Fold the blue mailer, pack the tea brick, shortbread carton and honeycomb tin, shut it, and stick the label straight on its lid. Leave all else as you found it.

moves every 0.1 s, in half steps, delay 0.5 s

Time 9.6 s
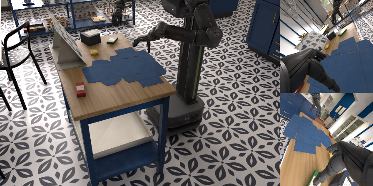C536 R461680714496598480481479404081t513490603i518589604m503590605r489590602l476588586e505649810 L504680616482598511583521449081t513510603i518411604m503410605r489410602l476412586e602648589

B501545501
B501537501
B501528501
B501518501
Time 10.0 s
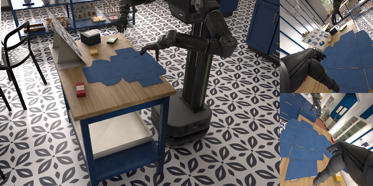C536 R472680687496598480481480404081t513490603i518589604m503590605r489590602l476588586e516649783 L516680588482598511584521449081t513510603i518411604m503410605r489410602l476412586e613648562

B501508500
hold
hold
hold
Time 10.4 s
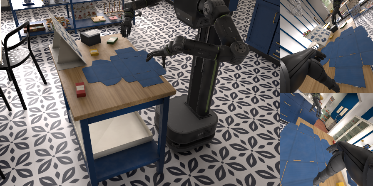C536 R479680669496598480482480404081t513490603i518589604m503590605r489590602l476588586e523649764 L523680571482598511584521450081t513510603i518411604m503410605r489410602l476412586e621648543

hold
hold
hold
hold
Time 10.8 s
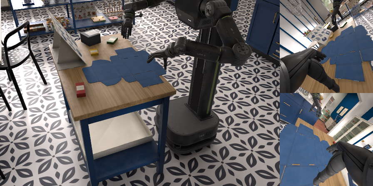C536 R480680667496598480482480404081t513490603i518589604m503590605r489590602l476588586e525649759 L524679568482598511584521450081t513510603i518411604m503410605r489410602l476412586e623649539

hold
R462514488494502501500 L503504544502508502500
R425528477490504503500 L504510586502514504500
R395540466486506504500 L504514616504520503500
